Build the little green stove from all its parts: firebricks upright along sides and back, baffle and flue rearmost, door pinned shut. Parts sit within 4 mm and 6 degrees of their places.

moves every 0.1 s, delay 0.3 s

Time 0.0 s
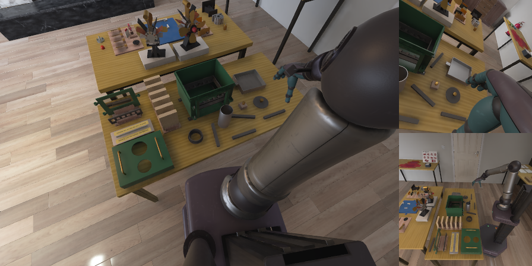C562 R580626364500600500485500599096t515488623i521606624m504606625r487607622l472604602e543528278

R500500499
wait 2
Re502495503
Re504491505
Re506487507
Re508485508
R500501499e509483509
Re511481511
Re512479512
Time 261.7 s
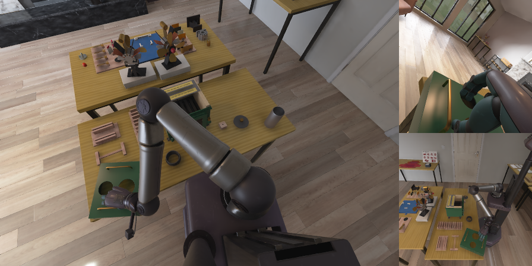C562 R411697266456590508411456513040t515516625i524572626m506569626r490540566l479539560e469599322

R515511550500487529500t500505500i500498500m500499500r499500500
R505514536500490521500t500507499i500497500m500497500r500500499
R494516521500493513500t501514497i499494499m500495498r500500498l501501498
R486516507t500501500i500501500m500501500r500500501l501500500
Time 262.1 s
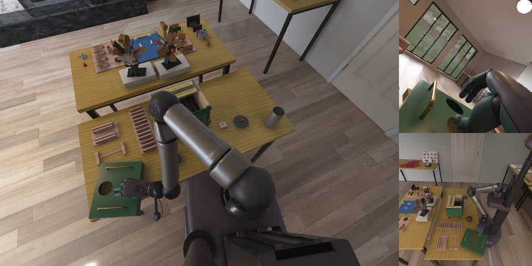C562 R416697277425567501433425500028t515523624i524566625m506566625r490540566l479539559e474611329

R483514502500499503500r500500501l500500501
R487510499
hold
hold
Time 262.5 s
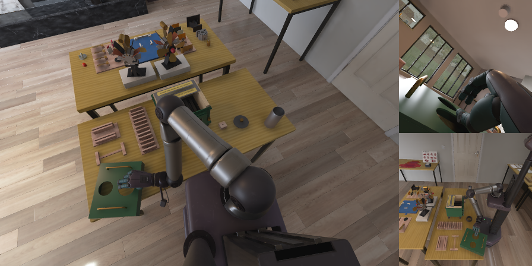C562 R414702284417555494445416496017t515531623i523564625m506564624r490540565l479539559e477619332

R500500500
hold
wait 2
R495502499
R489505498
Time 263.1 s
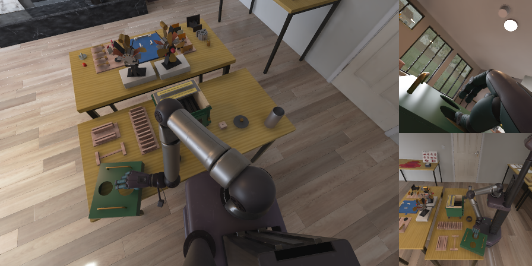C562 R411704284416554494446416496023t515528624i524566625m506566625r490540566l478539560e476621331

R484509498
R482510498
R483510498
R485510498
R490507499
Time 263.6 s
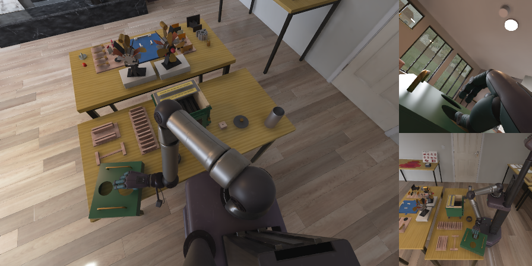C562 R408705284416554494446416496023t515528624i524566625m506566625r490540566l478539560e475623330

hold
hold
R500499499
hold
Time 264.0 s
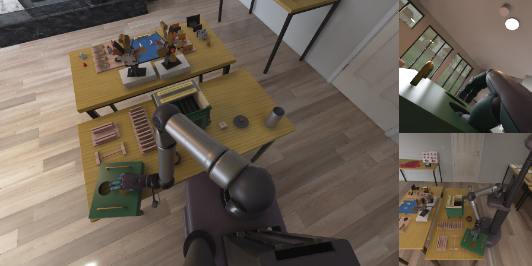C562 R403709283416554494446416496023t515528624i524566625m506566625r490540566l478539560e473626328

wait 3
R500499499
hold
hold
Rt500506500i500495500m500495500
hold
Ri500495500m500495500
Rt500505500i500495500m500495500
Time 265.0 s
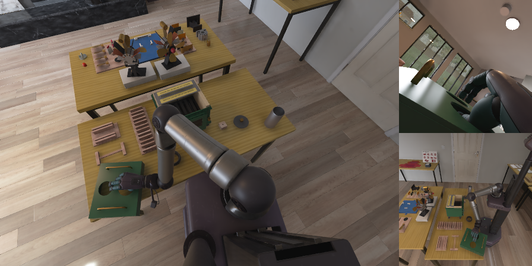C562 R403709283416554494446416496023t515528624i524566625m506566625r490540566l478539560e473626327

Rt500504500i500495500m500495500
Rt500504500i500495500m500495500
Rt500499500i500495500m500495500
Rm500499500
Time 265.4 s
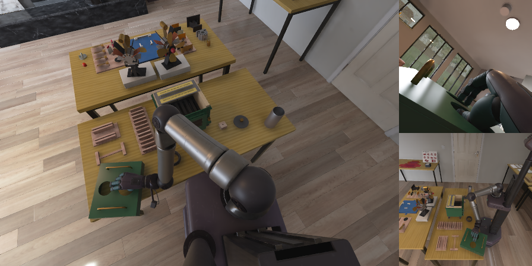C562 R403709283416554494446416496011t515534624i524560625m506560625r490540566l478539560e473626327

Rt501512496i499496498m500496497r500500499l501500499
Rt502524491i498492496m499492495r500500497l501500497
Rt503530487i497488494m499487493
Rr500500497l501500497
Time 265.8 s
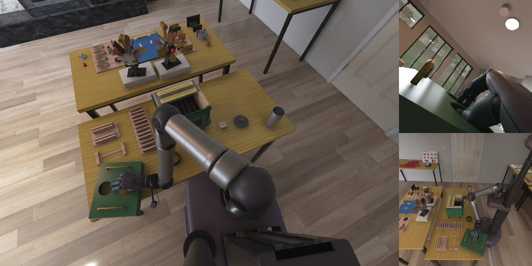C562 R402709283416554494446416496007t515534625i524556626m506556626r490540566l478539560e473626328

Rr500500497l500500498
Rr500500497l500500498
R501495499t503527488r500500497l500500498
R501488499
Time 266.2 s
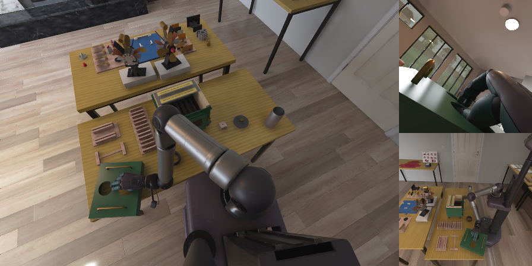C562 R402709283416554494446416496003t515537624i523554625m507556625r490540563l479539557e473626327

R501480499r500501497l500501498
R501471500
R503460501t504531487m499491495l500501498
R506445504m499494497r499501499
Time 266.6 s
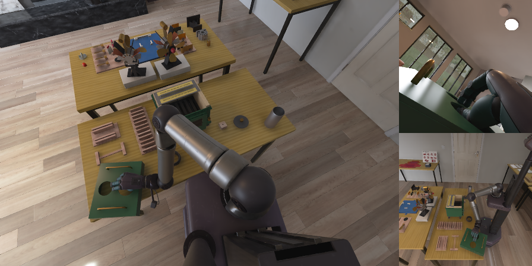C562 R403709283416554494446416496003t515536624i523553624m507555625r490540559l479539554e473626327

R510435509500501500500l500501499
R514427515r500501499l500501499
R520428522500502500500r500502499
R525430529500502500500
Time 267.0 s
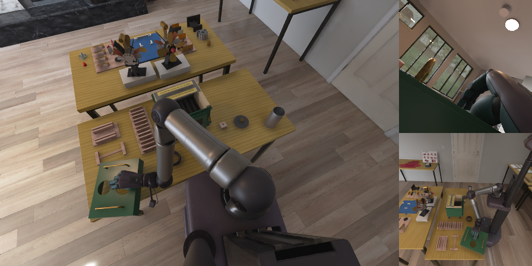C562 R404697284416554494446416496000t515533625i522547622m506548621r490541557l478541552e476613330

R530434536500504500500t503532486
R534439541500505500500
R537445545500506501500
R539450548500507501500
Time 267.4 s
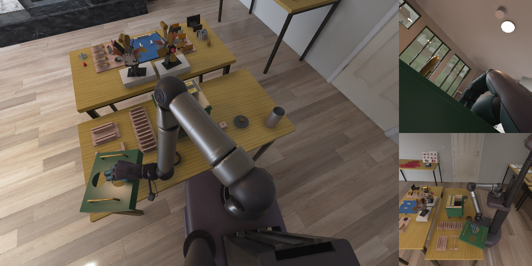C562 R408679289416554496446416497000t516533625i522547622m505547621r490543556l478542551e482597334

R540455550500508501500
R542459552500510501500
R543463553500511501500
R544466554500513501500
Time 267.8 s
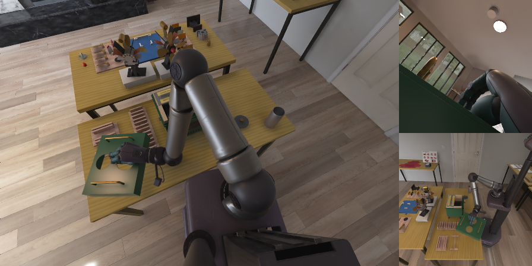C562 R418662303416554501446416500000t515533625i522547622m505547621r490543556l478542551e497578336

R545468555501514501500
R545471556501515501500
R546474556501517502500
R546477557501518502500t502532486
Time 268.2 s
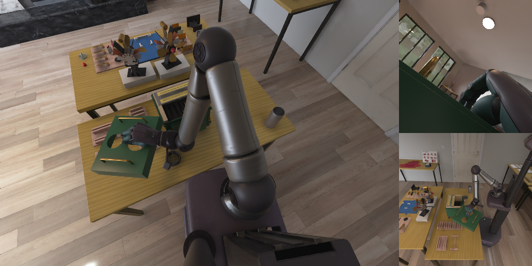C562 R430651320416553510447415507000t515533625i522547622m505547621r490543556l478542551e512565334

R546480557501520502500
R547483558501522502500
R546486557501523502500
R546489556501525502500
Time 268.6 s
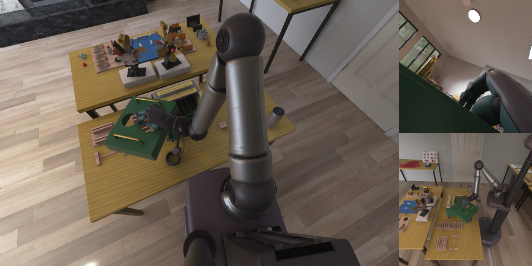C562 R443644339418552524450414515000t515533625i522547622m505547621r490543556l478542551e524557331

R543492554501526502500
R541496550502527502500
R537500545502527501500
R533504541502527501500t503532486
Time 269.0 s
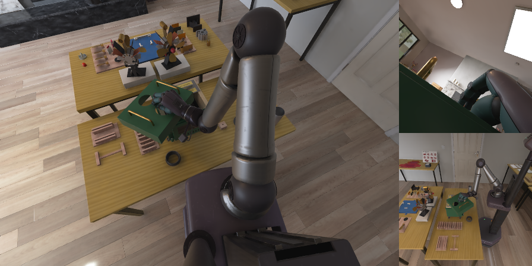C562 R456640358425550543457413525000t515533625i522547622m505547621r490543556l478542551e531554329

R528508535502527501500
R523513529502526501500
R517516521502523501500
R510517512502519501500
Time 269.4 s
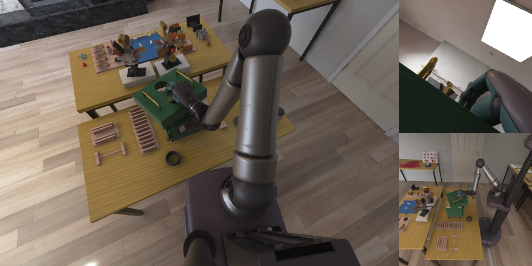C562 R468641374439548564467412535000t515533625i522547622m505547621r490543556l478542551e534556331

R505513505501513500500
hold
R502500498500503500500
hold
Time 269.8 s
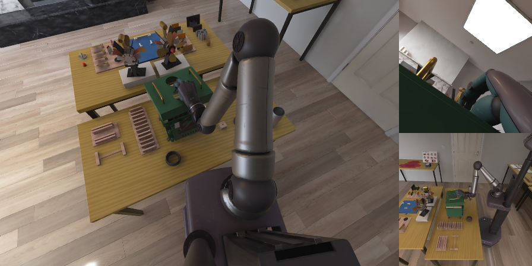C562 R475646383457546578478411540000t515533625i522547622m505547621r490543556l478542551e532564337

hold
R501496498
hold
R501497498501500500500
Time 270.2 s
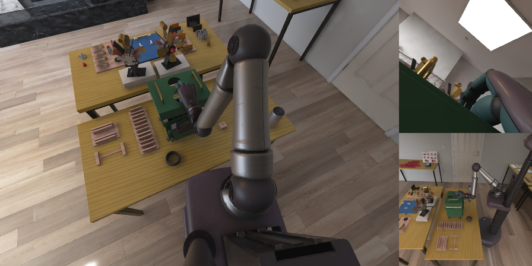C562 R476649384462545581481411541000t515533625i521547622m505547621r490543556l478542551e531567340

R501500498503500500500
R502503499505499500500
R502506499505499500500
R502509499505499500500
